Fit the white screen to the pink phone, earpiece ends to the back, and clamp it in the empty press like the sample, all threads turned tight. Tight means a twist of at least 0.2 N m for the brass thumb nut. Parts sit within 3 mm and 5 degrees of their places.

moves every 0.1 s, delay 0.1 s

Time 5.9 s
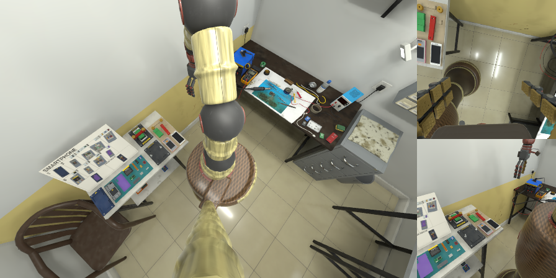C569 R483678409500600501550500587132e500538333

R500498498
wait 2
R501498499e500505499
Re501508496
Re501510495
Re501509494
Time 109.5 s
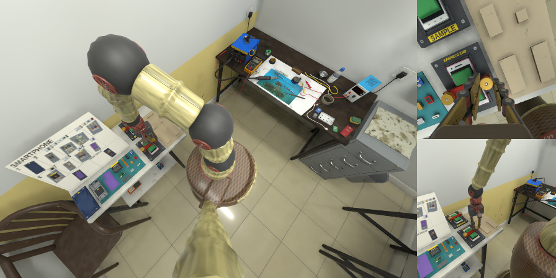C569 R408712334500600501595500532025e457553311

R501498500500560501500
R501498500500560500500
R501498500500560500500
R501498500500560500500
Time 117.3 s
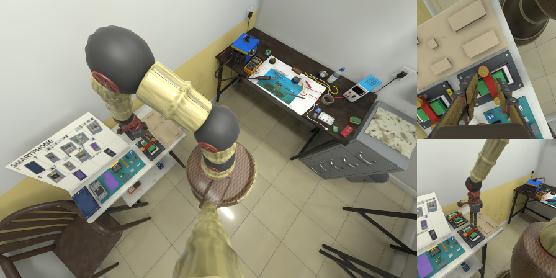C569 R403699329499600501556501417036e461546304

R478500477499444499500
R480503479499444500500
R486515483499445501500
R492527489500449501500
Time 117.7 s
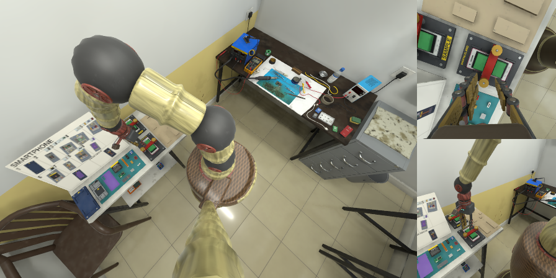C569 R394700319500600500599500485036e456549301

R497530495500467501500
R500523499500486500481
R502512501
hold
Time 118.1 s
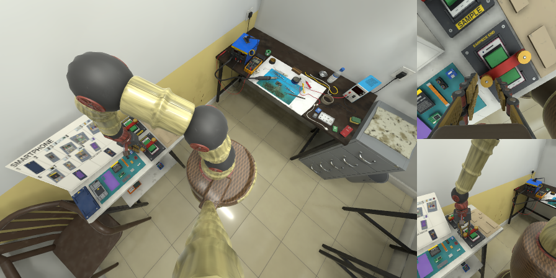C569 R393711317500600501597500525036e450555302

hold
hold
hold
hold
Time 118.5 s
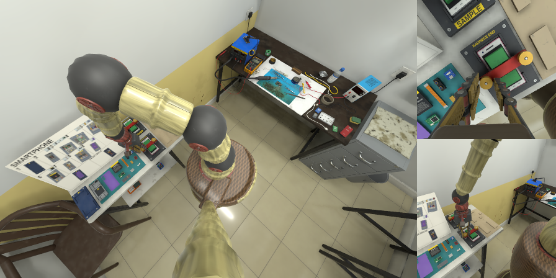C569 R393712317499600501597500525027e449556302

hold
hold
hold
hold
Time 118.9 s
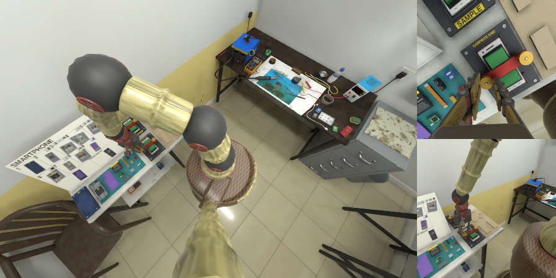C569 R393712317500600501597500525025e449556302

R501499500499500500490
hold
hold
hold
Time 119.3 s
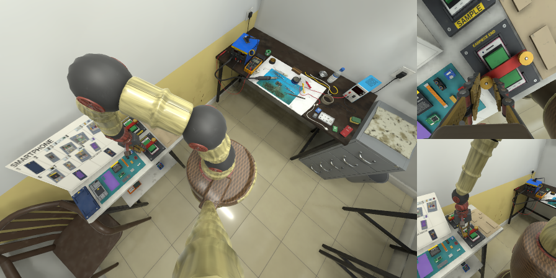C569 R393712317500600500597500525025e449556302

hold
hold
hold
R501499500500508501500
R501499500500518501500
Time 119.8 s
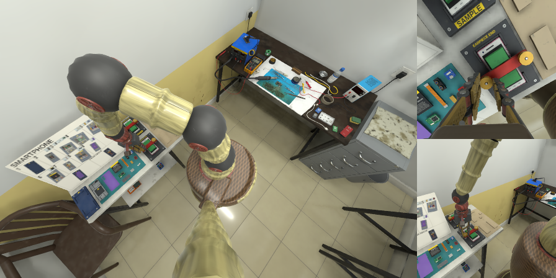C569 R393712317500600500597500525024e449556302

R501499501500530500500
R501499501500538500500
R501499500500542500500
R501499501500541500500
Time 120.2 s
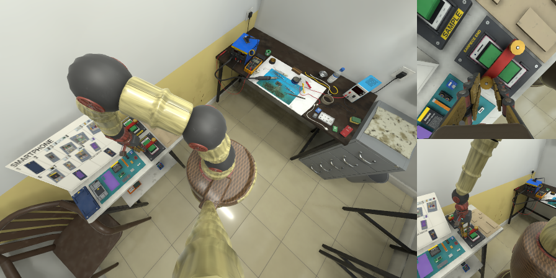C569 R393712317500600500599500489025e449556302

R501498501500532500500
R501498500500522501500
R501498500500512500500
R501498500500505500500
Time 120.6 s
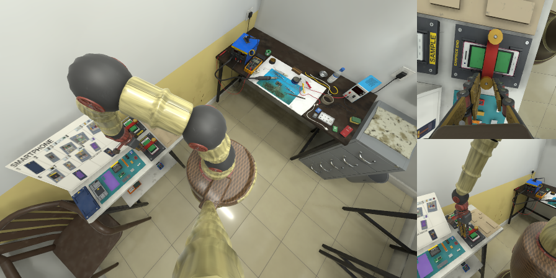C569 R393712317499600500584500446025e449556302

hold
hold
R501498500500524500500
R501498500500544500500
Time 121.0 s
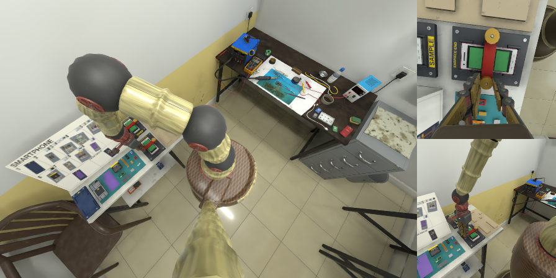C569 R393712317500600500580500440025e449556302

R502498501500535500500
R501498501500514501500
hold
hold
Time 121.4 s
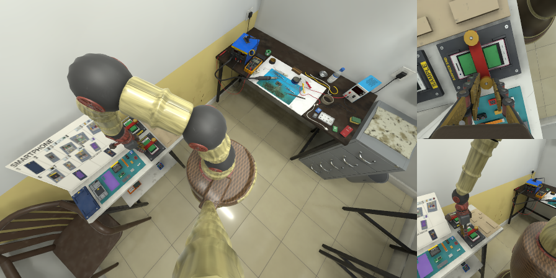C569 R393712317499600500552500415025e449556302

R502498500500501500510
R502498500500501500509
hold
hold
hold
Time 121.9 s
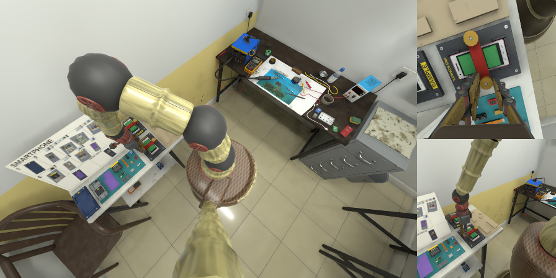C569 R393712317499600500551500414031e449555302

hold
R501497501500500500540
R501486501500500500540
R502473500500500500540
R505464500500500500540
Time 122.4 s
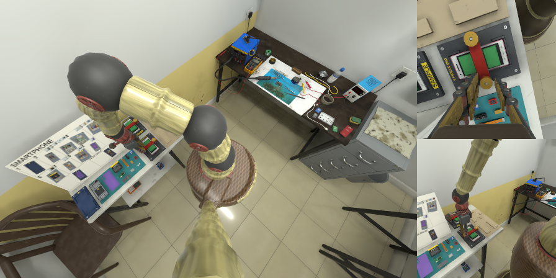C569 R393709317499600500551500414035e453552301

R510462500500500500540
R515463500500500500540
R518466500500500500540
R517474500500500500540
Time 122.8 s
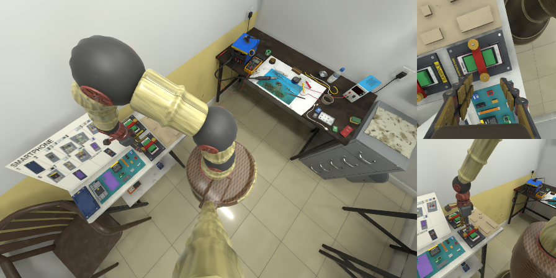C569 R396695317499600500551501414061e461545299

R512481501500500499540
R507490501500500499540
R502496501500500500540
R501499500500500500535
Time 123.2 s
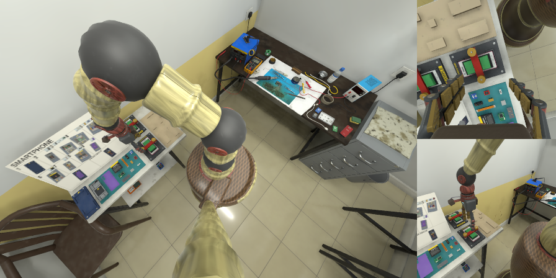C569 R401687317499600500551501414097e468540298

hold
hold
hold
hold
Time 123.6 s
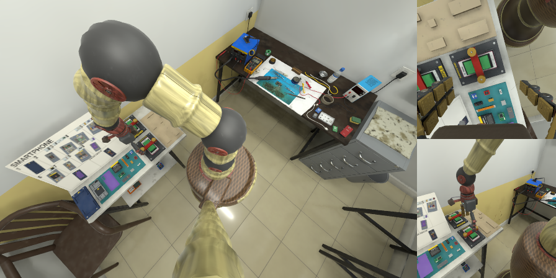C569 R401687317499600500551501414131e469540297

hold
hold
hold
hold
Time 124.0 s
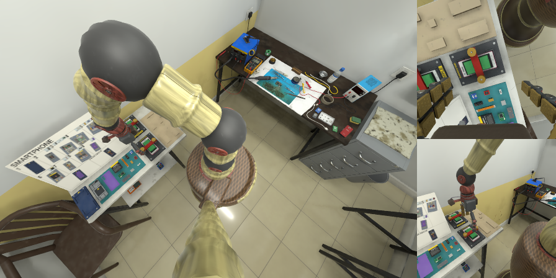C569 R401687317499600500551501414131e469540297

hold
hold
hold
hold
